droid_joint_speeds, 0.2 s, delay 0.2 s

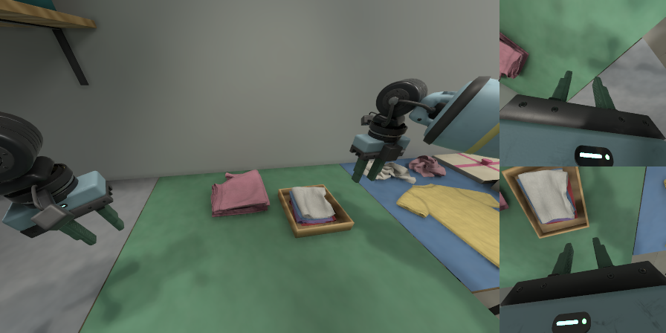R joints 139 53 -98 86 -80 98 29, 559 -364 216, -1 -1 -100, 6 -100 1, 37. L joints 120 60 -71 120 96 -98 89, 459 267 201, 11 -9 -99, -48 87 -13, 40. Torso joints 343. Base. Head -6 34. Camera 223 -9 502, 82 -8 -56, -10 -100 0

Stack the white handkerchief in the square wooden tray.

[0.03, 0.14, 0.03, 0.17, 0.01, 0.05, 0.04, 0.59, 0.00, 0.00, 0.00, 0.00, 0.00, 0.00, 0.00, 0.64, 0.000, 0.000, 0.000, 0.00, 0.00, 0.00]
